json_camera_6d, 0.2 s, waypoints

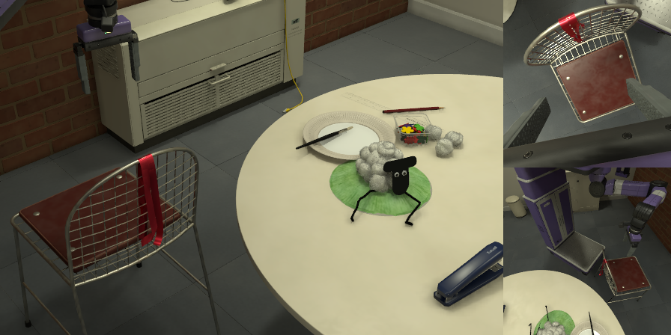R -323 -199 1616, 0 82 57, -85 30 -43, 110. Camera 1684, 0 -82 -57
{"arm": {"position": [-0.323, -0.199, 1.616], "rotation": [0.520, 0.486, -0.702, -0.854, 0.299, -0.426], "gripper": 0.110}}

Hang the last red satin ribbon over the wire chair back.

{"done": true}
